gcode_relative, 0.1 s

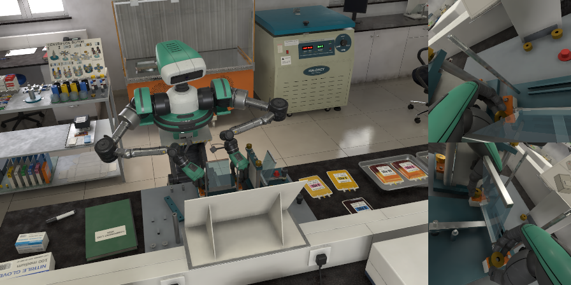R 416 8 84, -9 7 -99, 66 75 0, 23, tips 16 29 124, 24 66 125, 6 66 124, -10 40 65, -21 39 58. L 417 192 85, -8 -4 -100, -87 -48 9, 23, tips 15 -28 124, 23 -65 125, 6 -65 125, -9 -40 65, -21 -39 59. Base. Camera 1816 -171 1187, -84 15 -52, 21 98 -4

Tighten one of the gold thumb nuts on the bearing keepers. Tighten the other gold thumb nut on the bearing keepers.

T1 G91 G1 X0.0 Y0.0 Z0.0 A-0.2 B0.0 C-11.6 S6.0
T1 M100 (thumb) 0.2 1.0 -0.1
T2 G91 G1 X0.2 Y-0.5 Z-0.1 A-0.1 B0.0 C-11.6 S6.4
T2 M100 (thumb) 0.0 -0.9 -0.2
T2 M100 (index) 0.2 1.1 -0.1
